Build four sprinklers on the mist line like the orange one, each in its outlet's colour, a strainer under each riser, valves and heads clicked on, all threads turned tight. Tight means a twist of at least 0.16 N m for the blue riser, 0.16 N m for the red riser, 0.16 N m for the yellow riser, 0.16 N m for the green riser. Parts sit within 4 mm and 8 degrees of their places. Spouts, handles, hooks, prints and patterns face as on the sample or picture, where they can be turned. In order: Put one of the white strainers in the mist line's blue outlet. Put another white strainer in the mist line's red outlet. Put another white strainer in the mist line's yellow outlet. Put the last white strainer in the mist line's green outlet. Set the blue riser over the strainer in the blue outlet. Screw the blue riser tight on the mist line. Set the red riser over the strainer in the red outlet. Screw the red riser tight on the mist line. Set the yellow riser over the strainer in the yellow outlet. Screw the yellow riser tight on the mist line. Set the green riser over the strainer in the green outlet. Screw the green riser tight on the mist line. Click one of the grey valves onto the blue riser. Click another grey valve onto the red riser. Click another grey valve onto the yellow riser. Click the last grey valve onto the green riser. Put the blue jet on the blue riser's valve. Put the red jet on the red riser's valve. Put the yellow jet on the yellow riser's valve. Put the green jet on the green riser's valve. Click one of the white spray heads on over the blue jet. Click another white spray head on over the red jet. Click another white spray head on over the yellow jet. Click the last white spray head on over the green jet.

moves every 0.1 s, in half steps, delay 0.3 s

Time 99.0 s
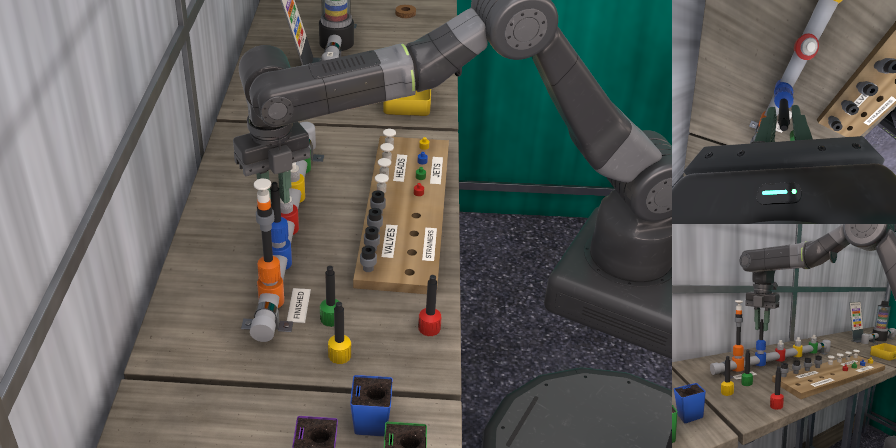C538 R471729557500600500585500553022e561648560

R503498500500388500500
R503498500500390500500
R501498502500390500500
R501498502500388500500
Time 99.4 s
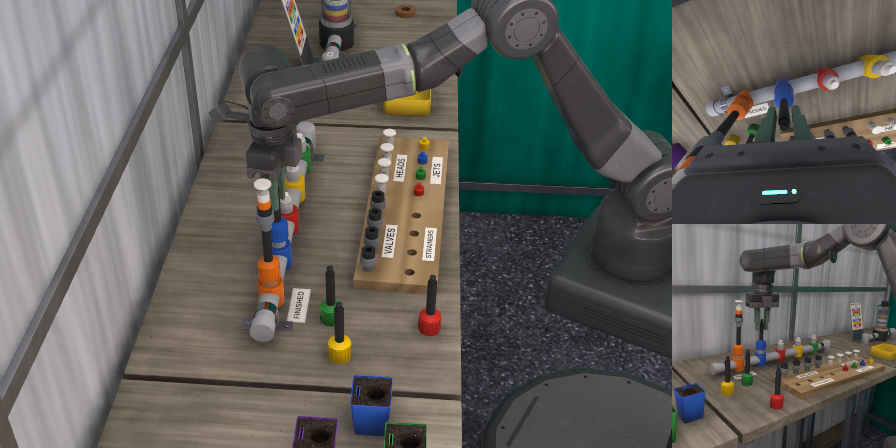C538 R471730557500600500517500599022e561648560

R504498502500388500500
R504498502500388500500
R503498500500388500500
R503498500500388500500
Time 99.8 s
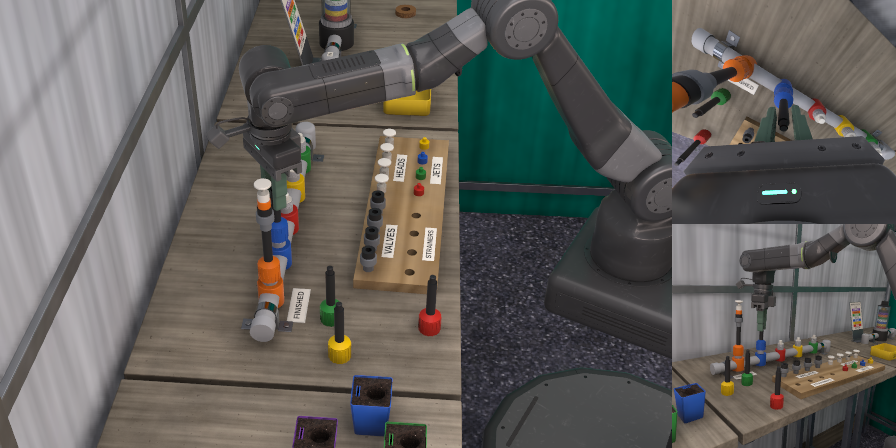C538 R471730557500600500439500579022e561648560

R503498500500388500500
R503496500500388500500
R503498500500388500500
R503498500500388500500
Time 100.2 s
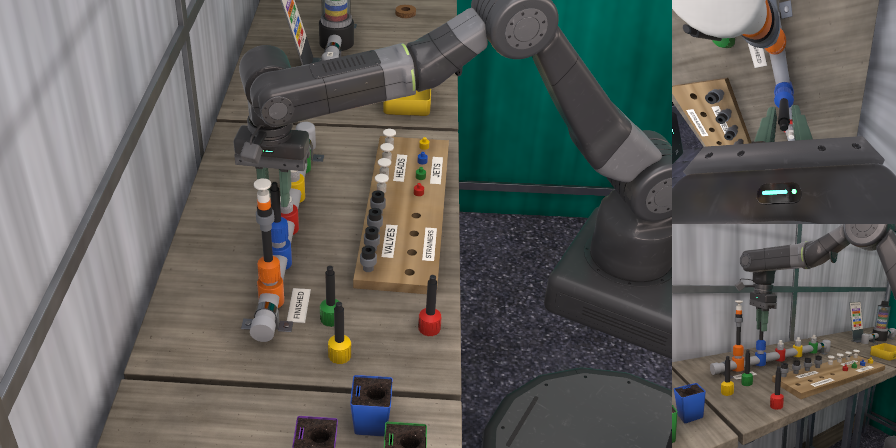C538 R471730557500600500400500508022e561648560

R503498500500388500500
R503498500500388500500
R503498500500388500500
R503498500498396501500
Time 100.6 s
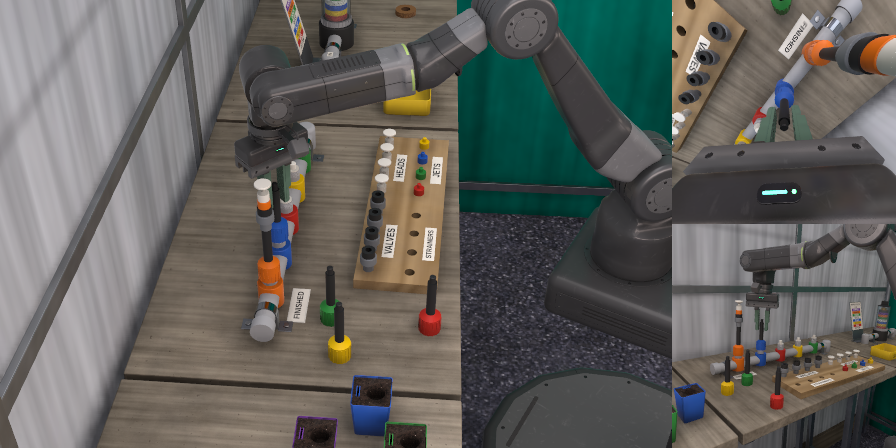C538 R471729557500600500427500431022e561648560

R503498500498436501500
R501498502500476500500
hold
R503498500
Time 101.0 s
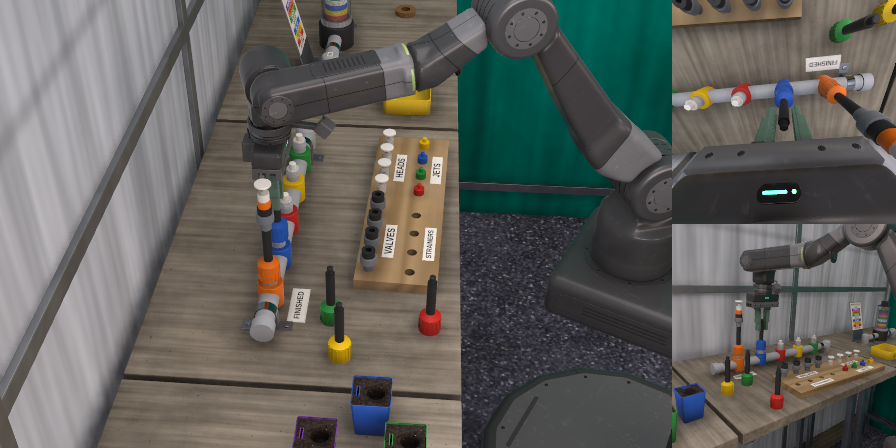C538 R471729557500600500496500400022e561648560

hold
hold
hold
hold
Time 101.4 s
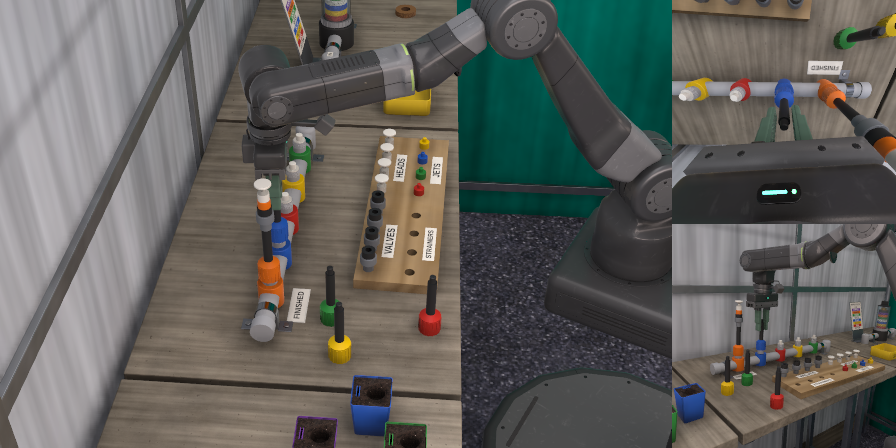C538 R471729557500600500500500400022e561648560

R506496501
hold
R503498500
hold
R503498500500500500486
hold
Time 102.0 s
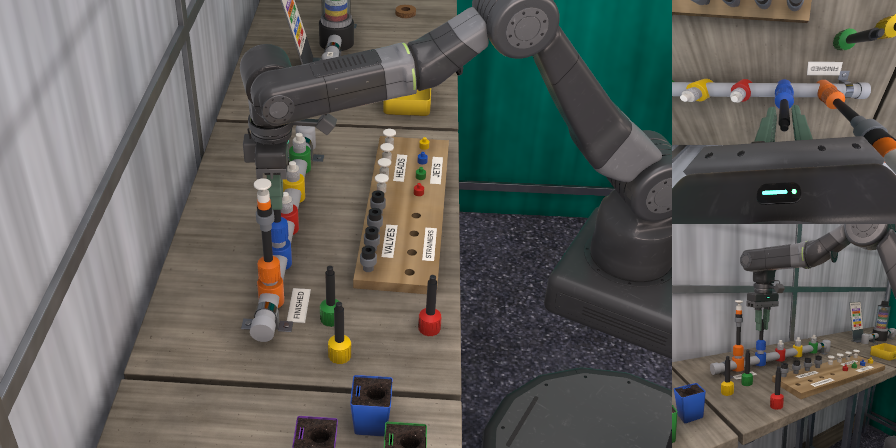C538 R472729557500600500500500400022e562648561

hold
hold
hold
hold
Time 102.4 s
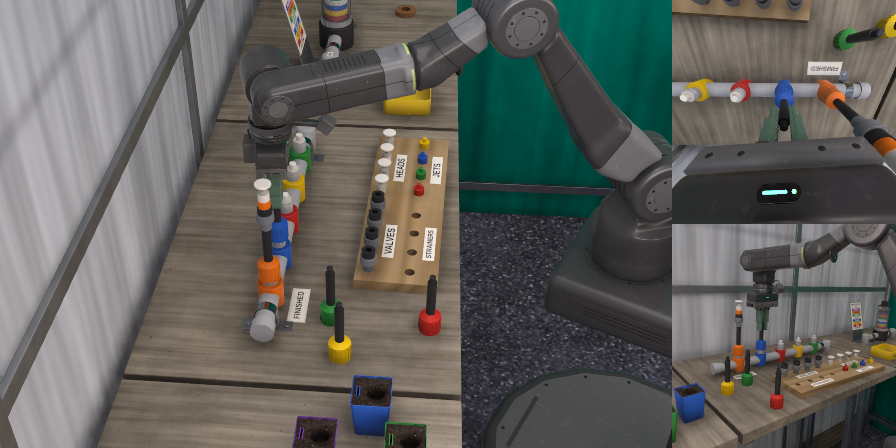C538 R472729557500600500500500400014e562648560

R503498500500526500500
R503498500500570500500
R501498502500600500500
R501498502500610500500
R501498502501612502500
R502498503501612502500
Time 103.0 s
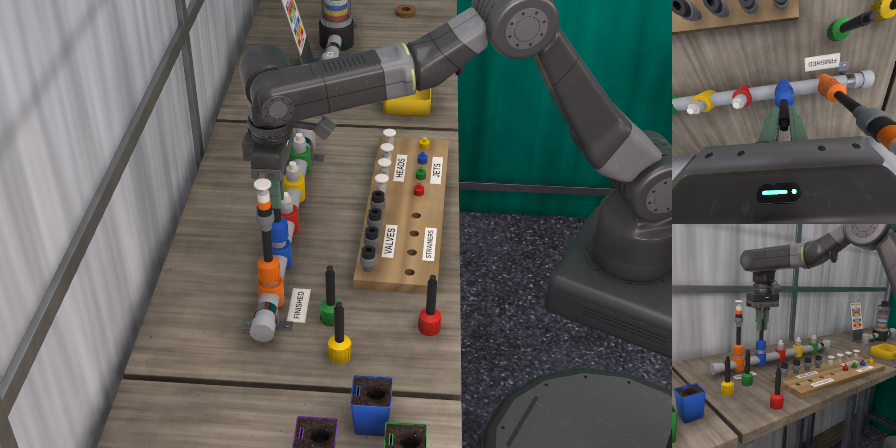C538 R472729557500600500476500403014e561648560

R502498503500612500500
R502498503500612500500
R504498502501612502500
R504498502500612500500
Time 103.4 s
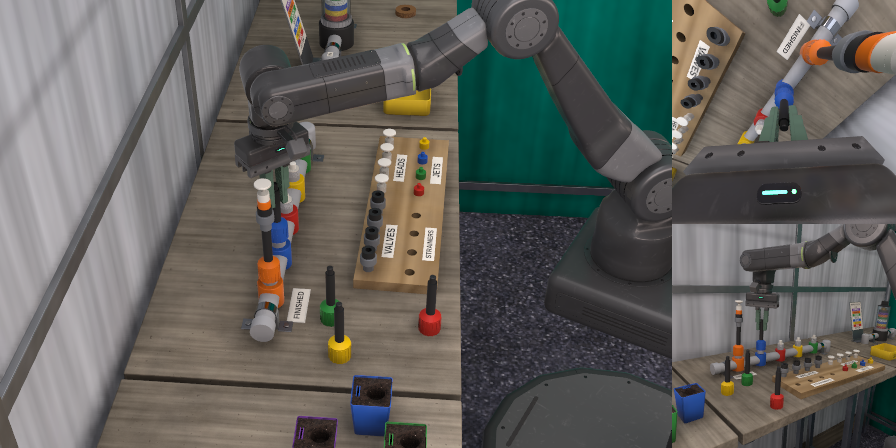C538 R471729557500600500413500451014e561648561

R505498504500612500500
R505498504502612499500
R505498504502612499500
R505498504500612500500
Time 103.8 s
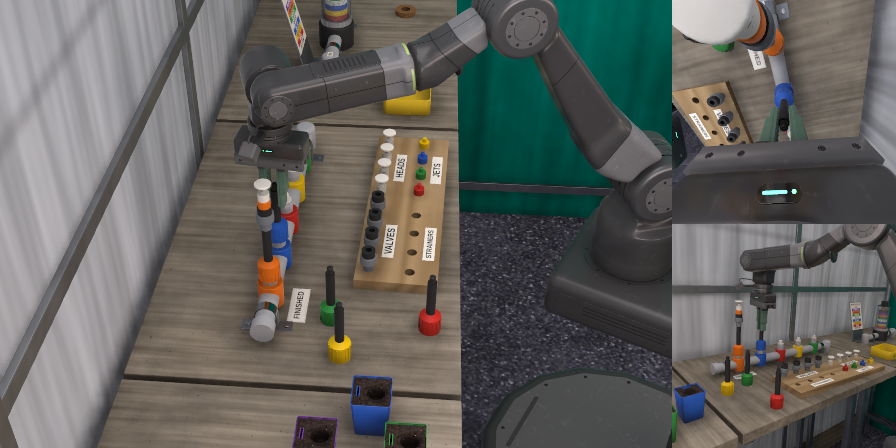C538 R471729557500600500405500532014e562648561

R507498502500614500500
R507498502500614500500
R507498502500612500500
R506498501500612500500
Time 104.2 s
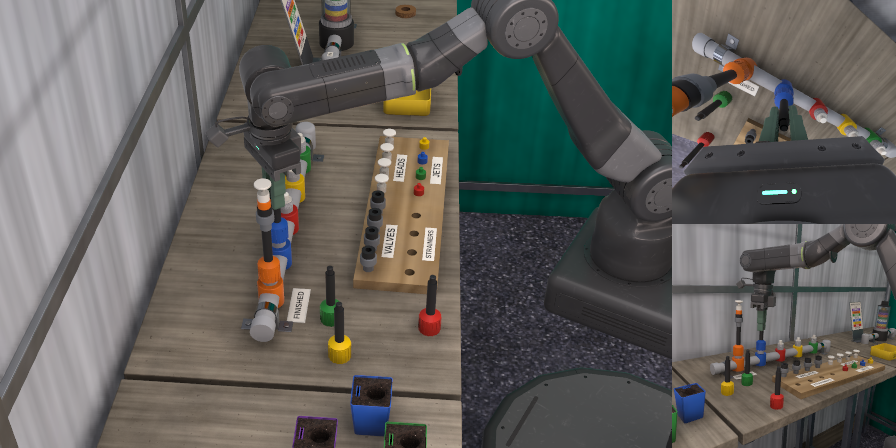C538 R471730557500600500460500592014e562648561

R506498501499612498500
R506498501499612498500
R506498501500612500500
R506498501500612500500
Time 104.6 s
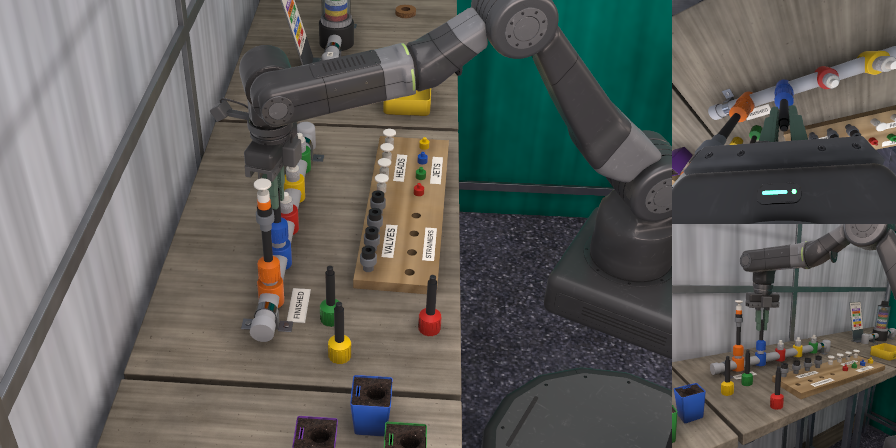C538 R471730557500600500542500591014e562648561

R504498499499612498500
R504498499500612500500
R504498499500612500500
R504498499500612500500
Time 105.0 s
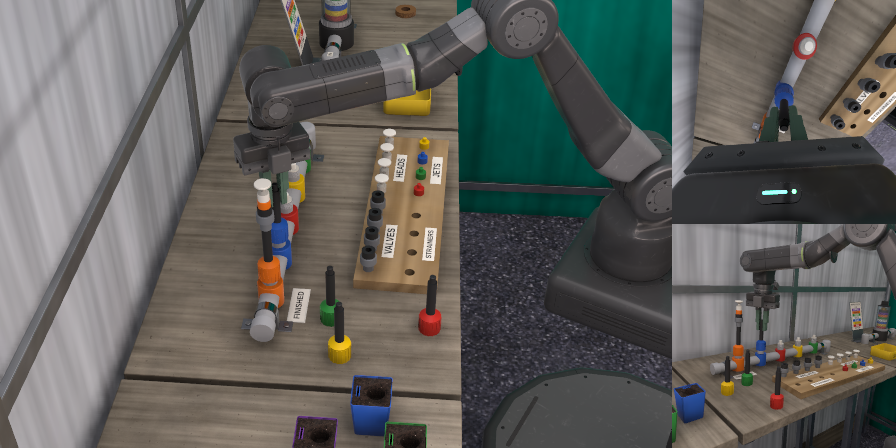C538 R471730557500600500595500530014e562648561

R504498499500612500500
R503498500498612501500
R503498500500586500500
R503498500500542500500
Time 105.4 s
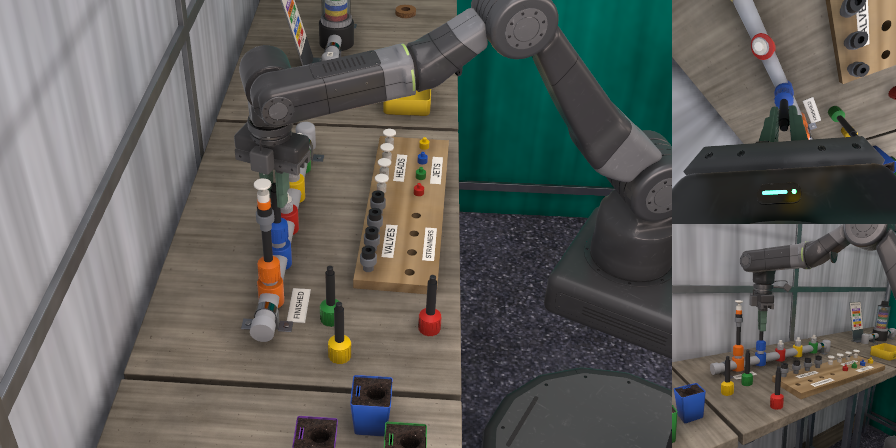C538 R471730557500600500586500449014e561648560

hold
hold
R503498500500500500510
R503498500500500500508
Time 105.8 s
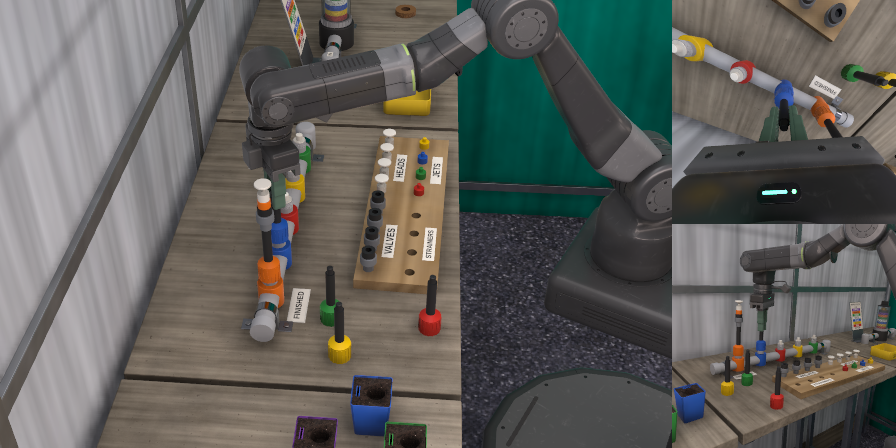C538 R472730557500600500543500410014e561648560

hold
hold
hold
hold
R503498500498492501500
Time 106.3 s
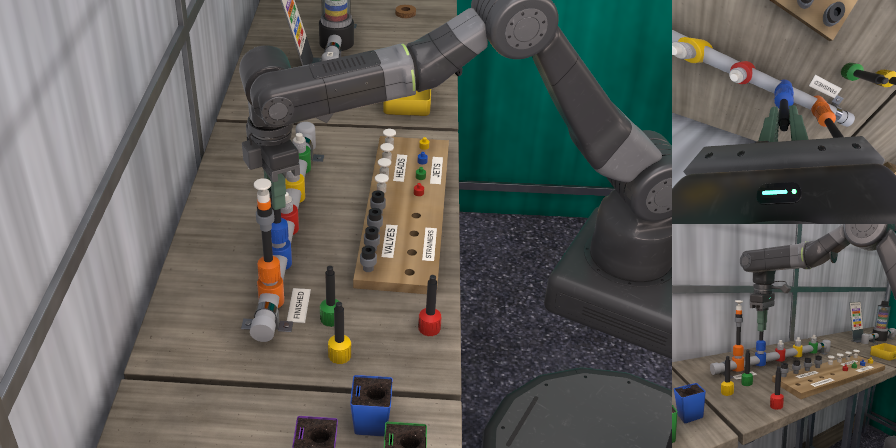C538 R472730557500600500542500409022e561648560

R503498500498454501500
R503498500500412500500
R503498500500392500500
R503498500500390500500
R503498500500388500500
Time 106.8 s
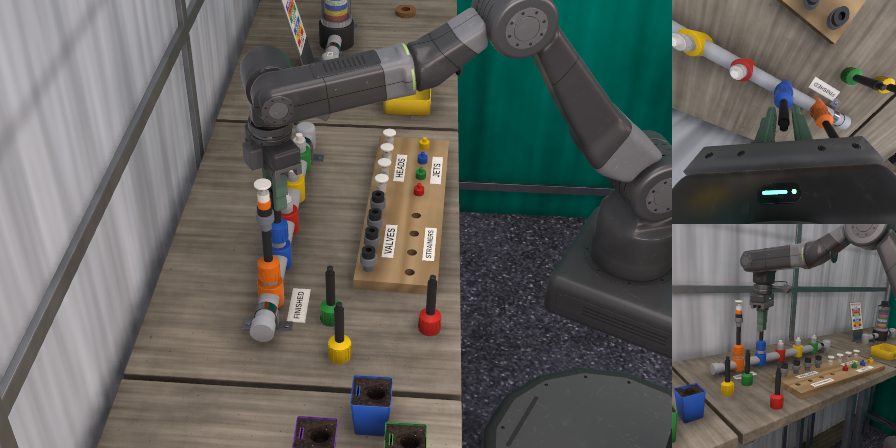C538 R472730557500600500555500416022e561648561

R503498500500388500500
R503498500500388500500
R503498500500388500500
R503498500498388501500
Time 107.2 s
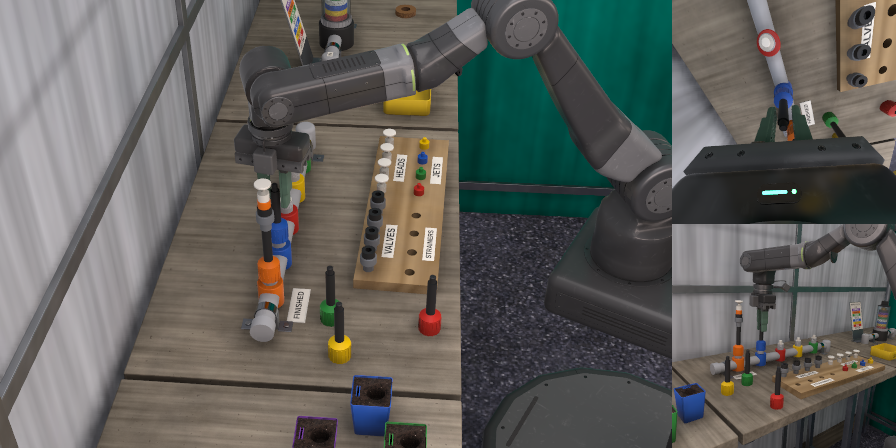C538 R472730557500600500598500482022e561648560

R501498502498388501500
R502496503500388500500
R503498500500388500500
R503498500500388500500
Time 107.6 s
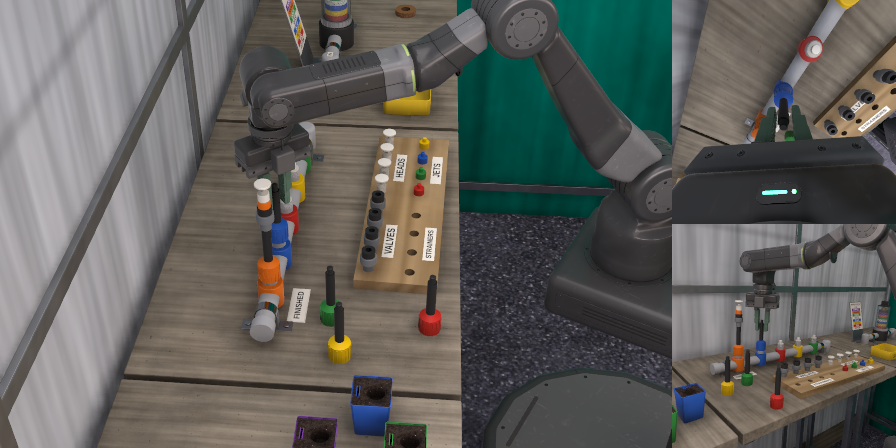C538 R472730557500600500579500561022e561648560

R503498500500388500500
R503498500500388500500
R503498500500388500500
R503498500500388500500
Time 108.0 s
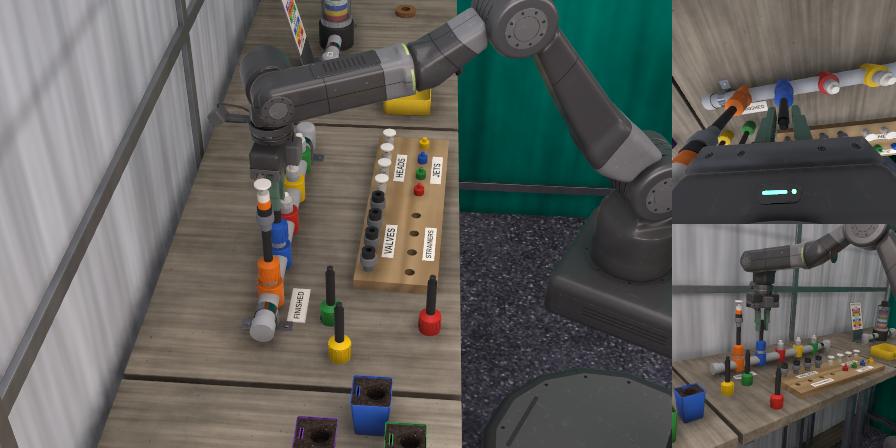C538 R472730557500600500508500600022e561648561

R503498500500388500500
R503498500500388500500
R503498500500390500500
R503498500498390501500
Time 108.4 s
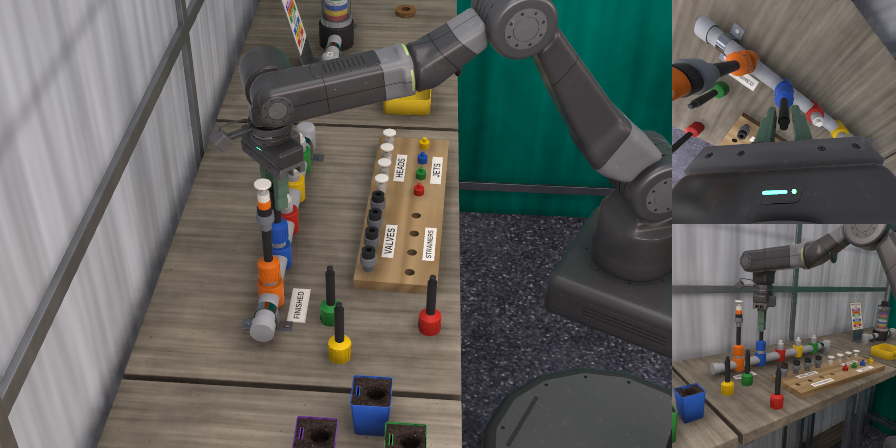C538 R472730557500600500431500572022e561648560

R503498500498388501500
R504498502501388502500
R503498500501388502500
R503496500500388500500
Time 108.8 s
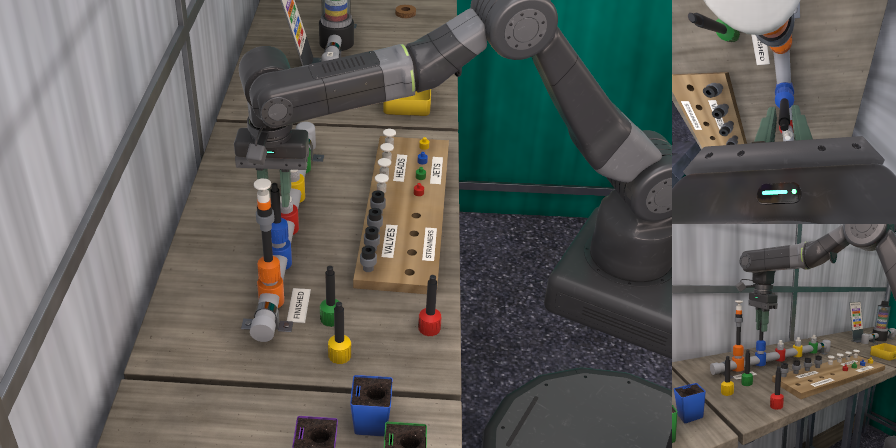C538 R471730557500600500400500498022e561648560

R501498502500388500500
R503498500500388500500
R503498500500396500500
R503498500500434500500
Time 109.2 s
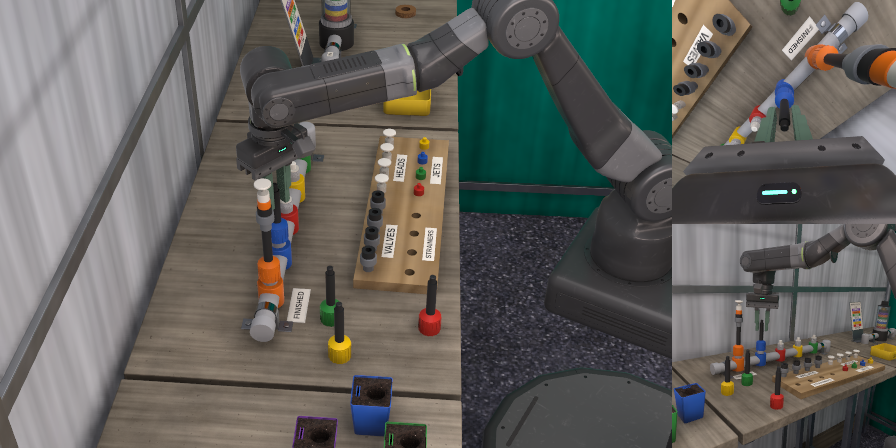C538 R472730557500600500434500425022e561648560

hold
R503498500498496501500
hold
hold
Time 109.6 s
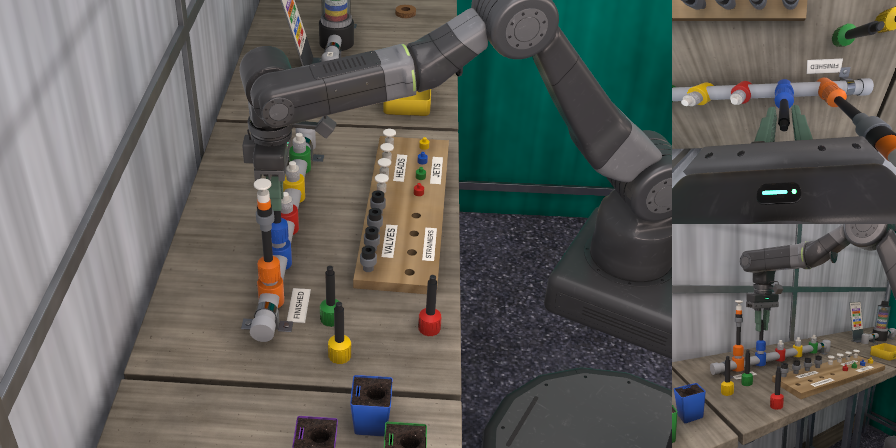C538 R472730557500600500498500400022e561648560

R503498500500502500486
hold
R503498500500500500500
hold
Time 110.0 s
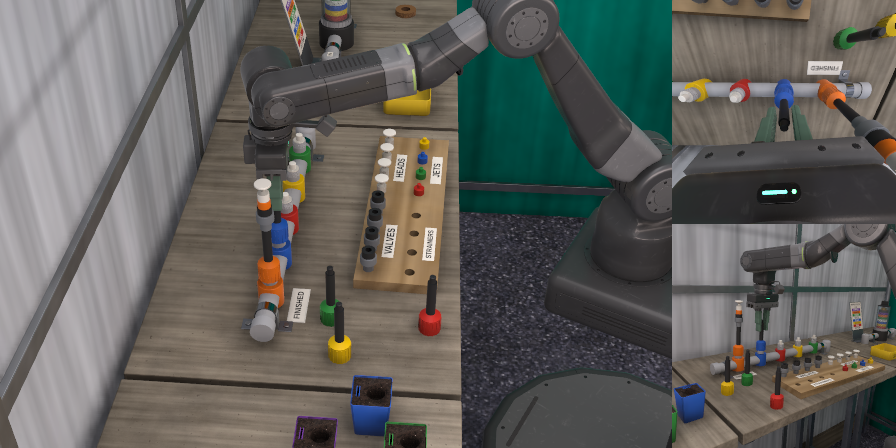C538 R472730557500600500500500400022e562648561

hold
hold
R503498500500508500500
R503498500500546500500
R503498500500588500500
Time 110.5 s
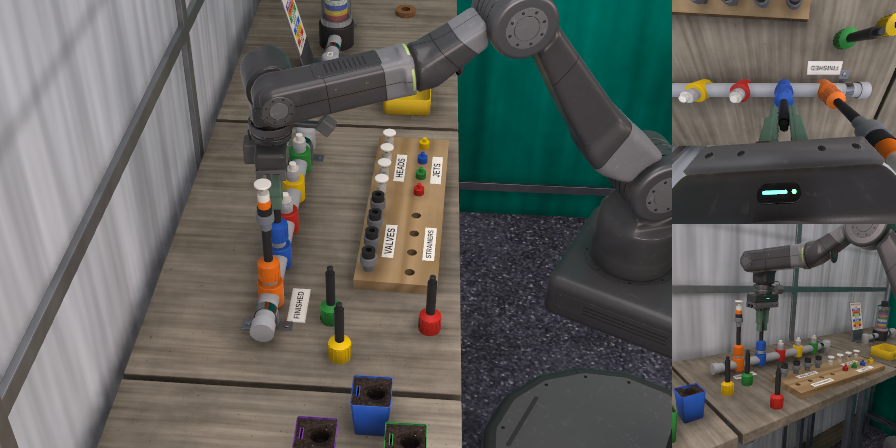C538 R472730557500600500499500400014e562648561

R503498500500608500500
R503498500500610500500
R504498502500612500500
R504498502500612500500
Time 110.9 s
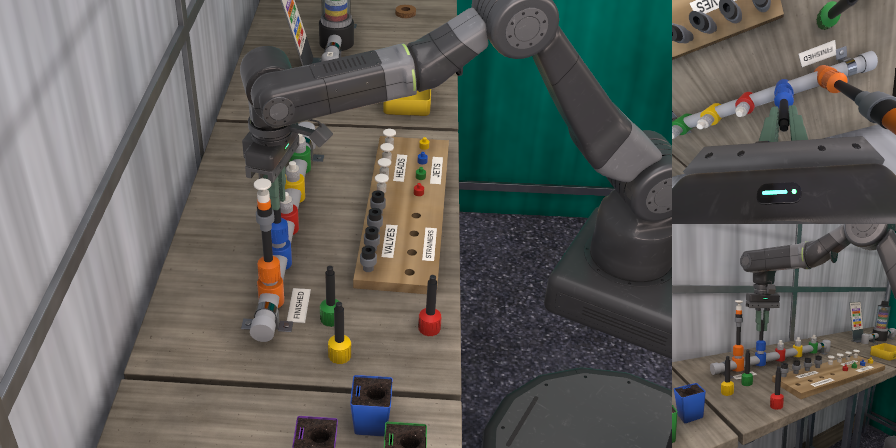C538 R472730557500600500457500410014e562648560

R504498502500612500500
R504498502500612500500
R504498502500612500500
R504498502500612500500
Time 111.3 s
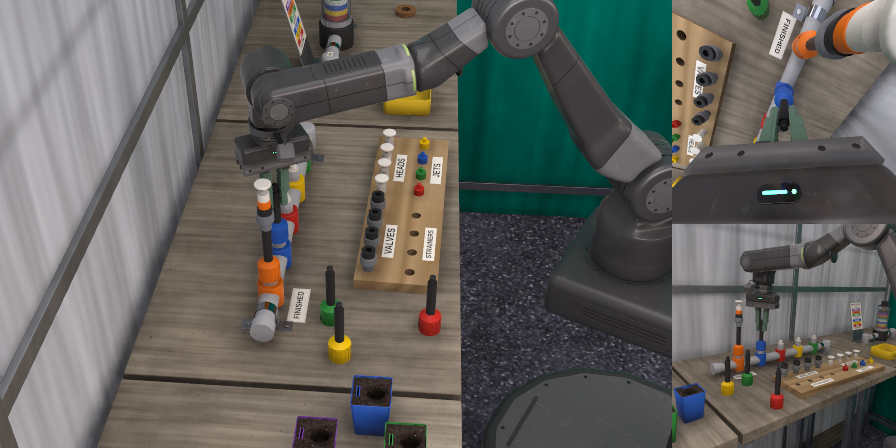C538 R471730557500600500404500471014e562648560

R504498502500612500500
R504498502500612500500
R505498504500612500500
R507498502500614500500
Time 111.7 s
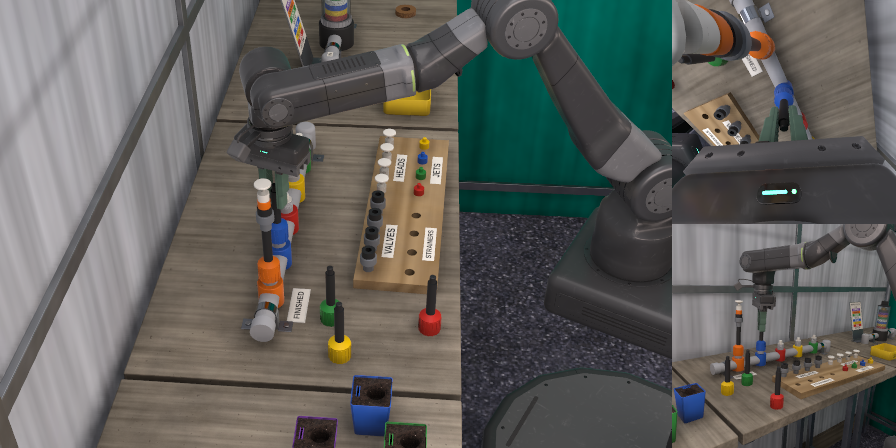C538 R471730557500600500414500551014e561648560

R506498501500614500500
R506498501500612500500
R506498501500612500500
R506498501500612500500
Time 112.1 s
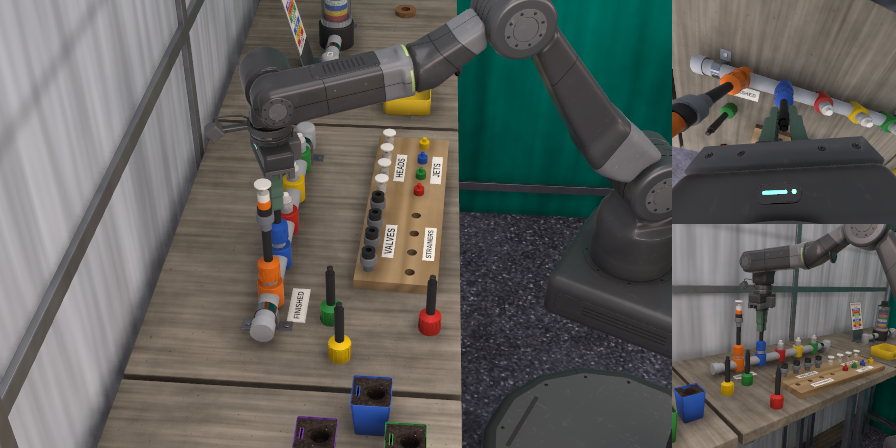C538 R471730557500600500481500598014e561648560

R506498501500612500500
R506498501500612500500
R506498501500612500500
R506498501500612500500
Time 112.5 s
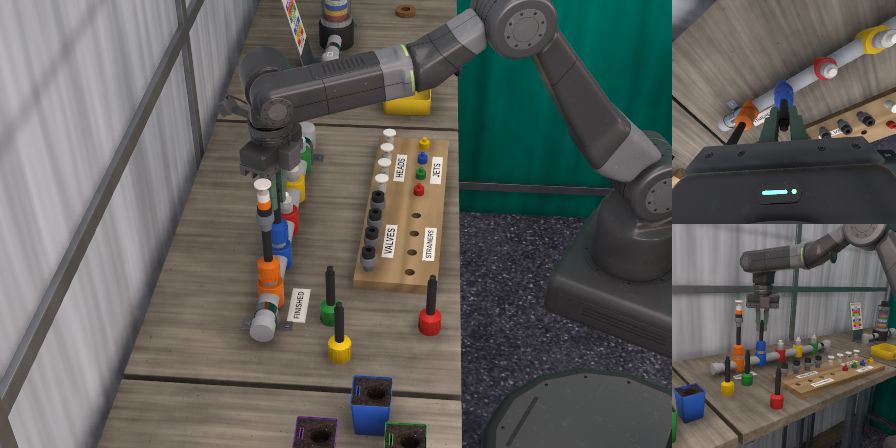C538 R471730557500600500560500580014e561648560

R504498499500612500500
R504498499500612500500
R504498499500612500500
R504498499500612500500
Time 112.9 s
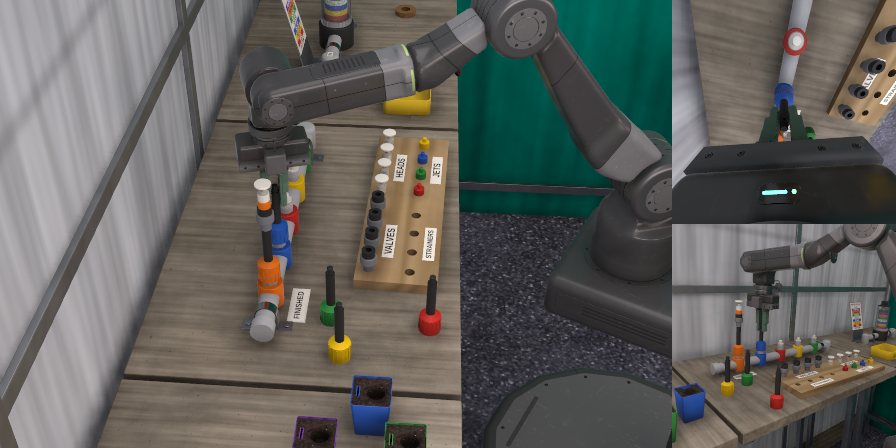C538 R471730557500600500600500509014e561648561

R504498499500612500500
R503498500500604500500
R503498500500566500500
R503498500500524500500
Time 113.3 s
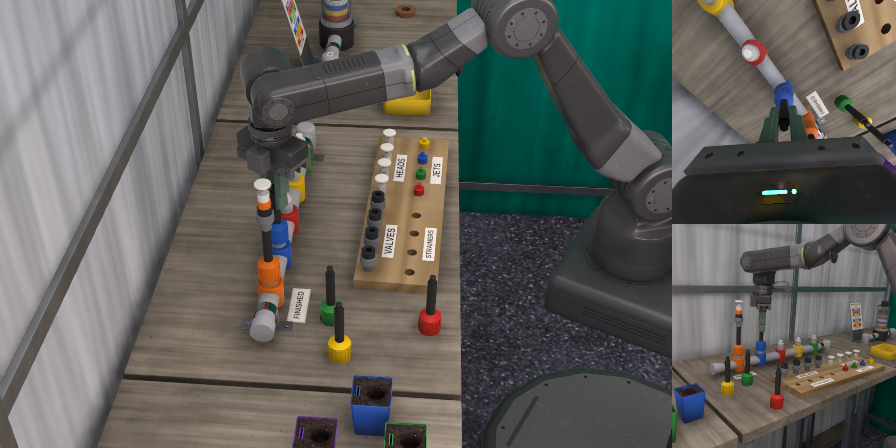C538 R471730557500600500574500432014e561648561

hold
hold
R503498500500500500510
R503498500500500500508
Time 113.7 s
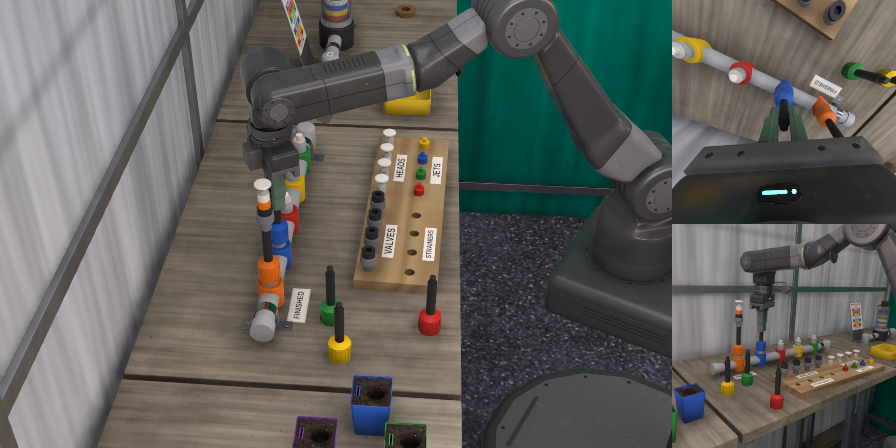C538 R472730557500600500542500409014e561648560

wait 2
R503498500500476500500
R503498500500430500500
R503498500500400500500
R503496500500390500500
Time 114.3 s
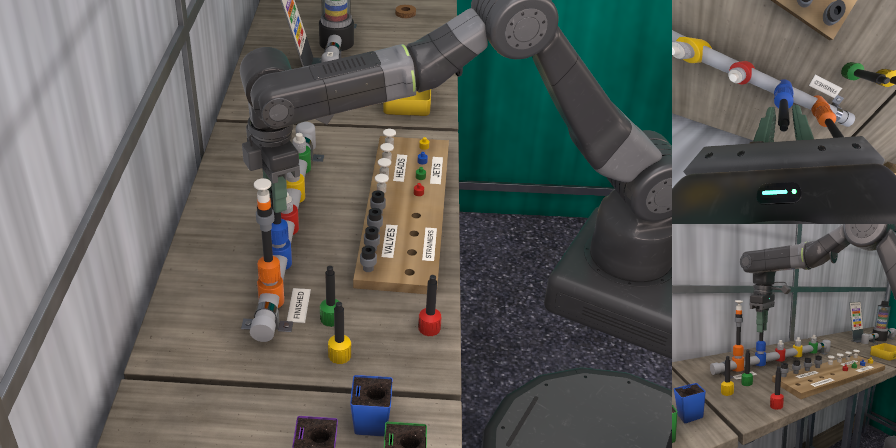C538 R472730557500600500542500409022e561648560

R503496500500388500500
R503498500500388500500
R503498500500388500500
R503498500500388500500
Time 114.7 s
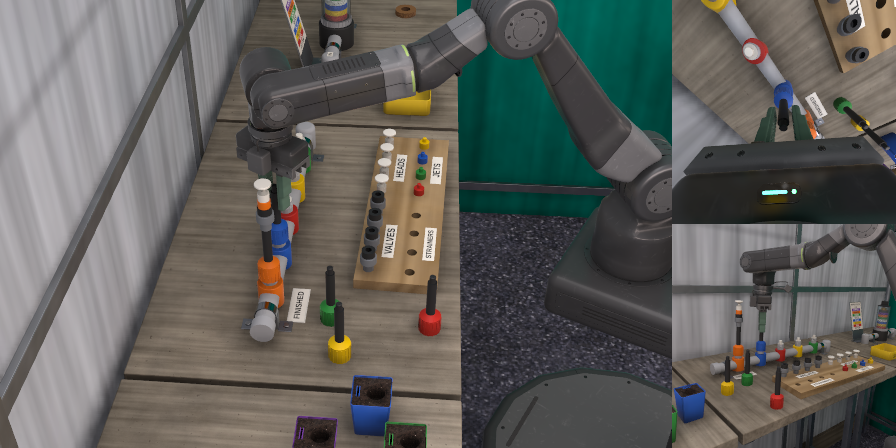C538 R472730557500600500588500452022e561648560

R503498500500388500500
R503498500500388500500
R502498503500388500500
R502498503500388500500
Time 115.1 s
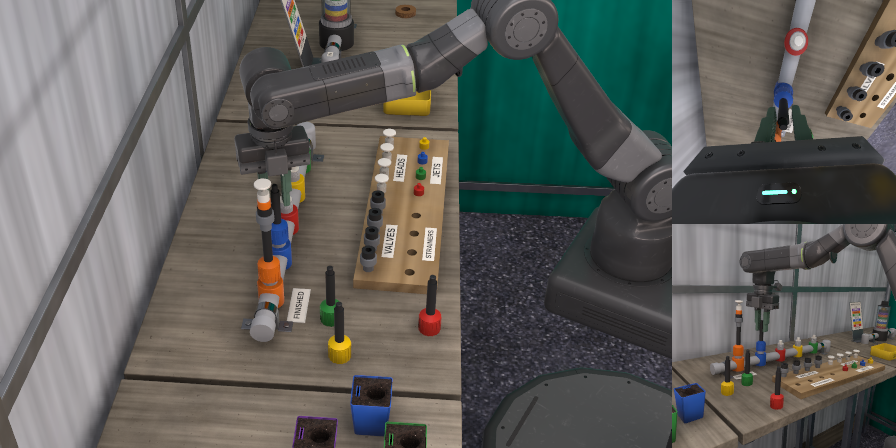C538 R472730557500600500594500533022e561648560

R503498500500388500500
R503498500500388500500
R503498500500388500500
R503498500500388500500
